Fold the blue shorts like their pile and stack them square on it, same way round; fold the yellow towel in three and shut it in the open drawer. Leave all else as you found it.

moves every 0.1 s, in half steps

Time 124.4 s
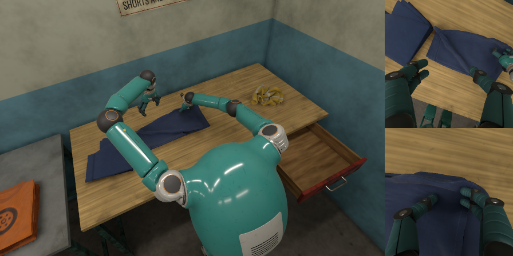C547 R466761539478584549581488557044t500469646i512530647m488530647e540703469 L426697473481597518570500571079t500548646i512452647m488453647e411638392

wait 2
Rt500505500i500495500m500494500
hold
Rt500505500i500495500
Rt500505500i500495500m500494500
Rt500505500i500495500m500494500
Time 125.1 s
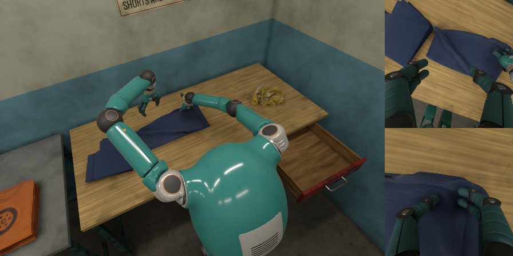C547 R466761539478584549581488557034t500474646i512524647m488524647e540703469 L426697473481597518570500571079t500548646i512452647m488453647e411638392

Rt500505500i500495500m500494500
Rt500506500i500494500m500494500
R498502501t500506500i500495500m500494500
Rt500506500i500494500m500494500
Rt500506500i500494500m500493500
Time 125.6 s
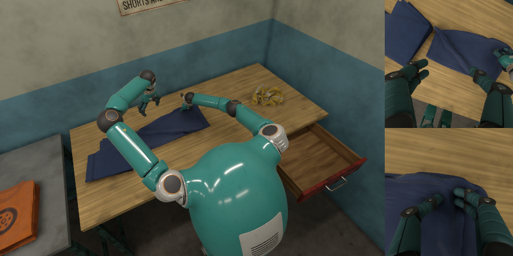C547 R466761539478584549581488557019t500481646i512517647m488518647e540703469 L426697473481597518570500571079t500548646i512452647m488453647e411638392

Rt500506500i500494500m500493499
Rt500506500i500494500m500492499
Rt500507500i500494500m500492499
Rt500507499i500494499m500493499
Rt500507499i500494500m500493499
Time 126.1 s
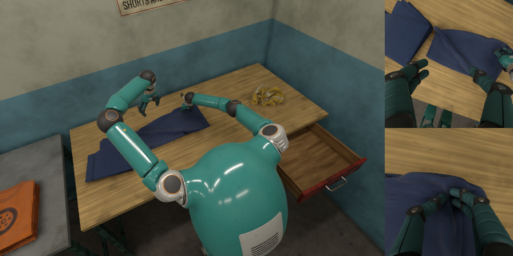C547 R466761539478584550581487557005t500489646i512508647m488512648e540703469 L426697473481597518570500571079t500548646i512452647m488453647e411638392

Rt500507499i500494500m500498499
Ri500495500
Rt500503499m500497499
Rt500510495i500491496m500489496
Rt500519490i500485492m500482493
